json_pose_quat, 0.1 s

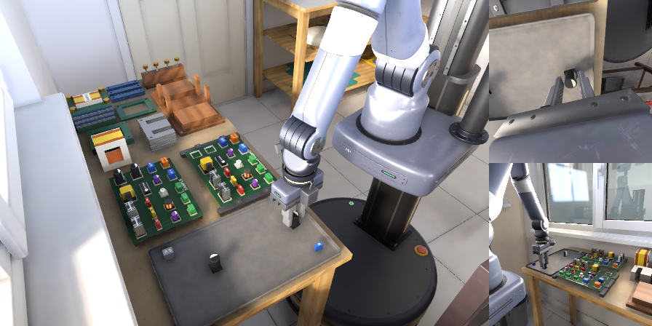R 416 6 34, 0 0 -100, -100 4 0, 31. Base. Camera 832 337 655, -48 -58 -66, -76 65 -2
{"arm": {"position": [0.416, 0.006, 0.034], "rotation": [0.003, -0.693, 0.721, 0.000], "gripper": 0.031}, "base": [0.000, 0.000, 0.000]}

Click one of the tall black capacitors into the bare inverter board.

{"arm": {"position": [0.417, 0.007, 0.022], "rotation": [0.003, -0.693, 0.721, -0.004], "gripper": 0.000}}
